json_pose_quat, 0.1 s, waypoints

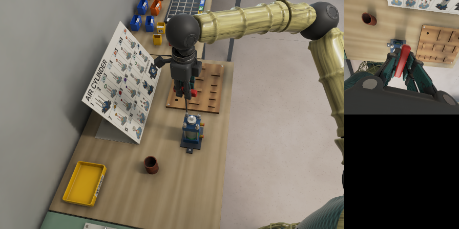R 677 -186 269, 0 0 -100, 15 -99 0, 17. Base. Camera 403 276 921, 33 -46 -83, -86 -51 -7
{"arm": {"position": [0.677, -0.186, 0.269], "rotation": [0.000, -0.997, -0.074, 0.001], "gripper": 0.017}, "base": [0.000, 0.000, 0.000]}

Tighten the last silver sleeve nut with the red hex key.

{"arm": {"position": [0.677, -0.186, 0.268], "rotation": [0.001, -0.943, -0.333, 0.002], "gripper": 0.000}, "base": [0.000, 0.000, 0.001]}
